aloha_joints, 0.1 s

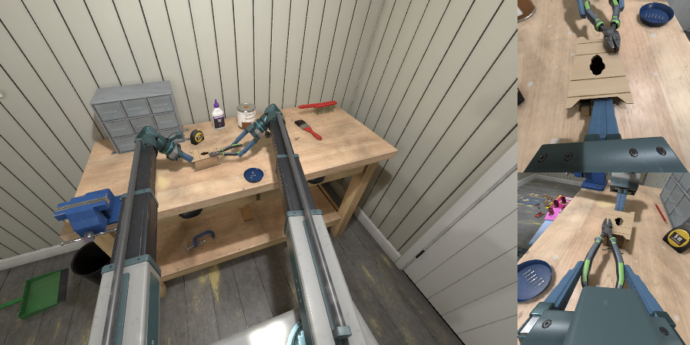R joints 15 211 229 51 -108 -104, 839 -198 935, -10 80 -60, 99 13 1, 75. L joints -1 185 213 41 -89 -89, 848 -4 898, 0 -66 -75, -100 -1 0, 0. Torso joints 588. Camera 39 -28 1544, 69 -24 -68, -33 -94 0
[-0.021, 0.185, 0.213, 0.720, -1.552, -1.550, 0.00, 0.261, 0.211, 0.229, 0.896, -1.876, -1.818, 0.94, 0.588]

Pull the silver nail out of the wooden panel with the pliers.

[-0.025, 0.185, 0.213, 0.705, -1.552, -1.546, 0.00, 0.257, 0.212, 0.230, 0.880, -1.870, -1.820, 0.82, 0.588]
